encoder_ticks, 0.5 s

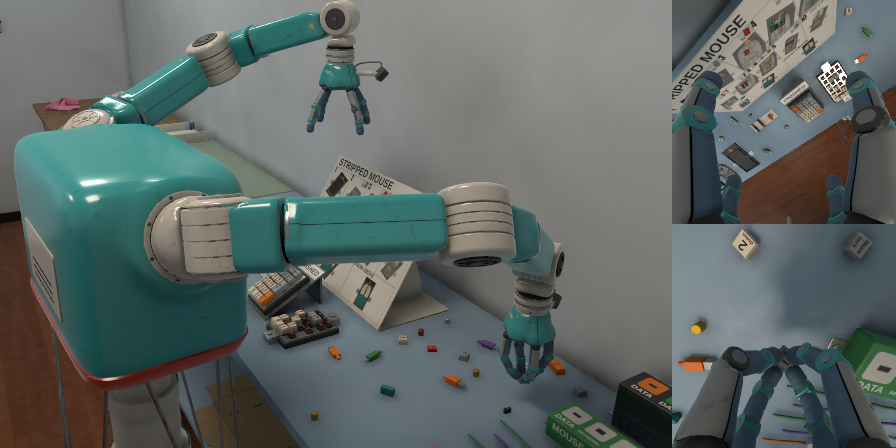R joints 86 59 -108 72 -71 59 -33, 541 -391 62, 0 -1 -100, -54 -84 1, 10, tips 0 -12 123, 12 0 123, 0 11 123, -11 0 123. L joints 111 39 -73 65 -71 106 -37, 513 127 406, 0 0 -100, 0 -100 0, 126, tips 0 73 123, 73 0 123, 0 -73 123, -73 0 123. Torso joints 438. Base. Camera -262 -961 702, 54 76 -37, 82 -57 1
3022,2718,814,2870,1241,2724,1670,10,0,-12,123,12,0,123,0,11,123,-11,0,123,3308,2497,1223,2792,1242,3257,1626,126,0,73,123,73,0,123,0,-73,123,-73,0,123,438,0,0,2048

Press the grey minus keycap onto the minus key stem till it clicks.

3101,2693,796,3101,1155,2702,1856,0,0,-6,119,1,0,117,0,1,118,0,0,118,3308,2497,1223,2791,1242,3257,1626,126,0,73,123,73,0,123,0,-73,123,-73,0,123,437,0,0,2048
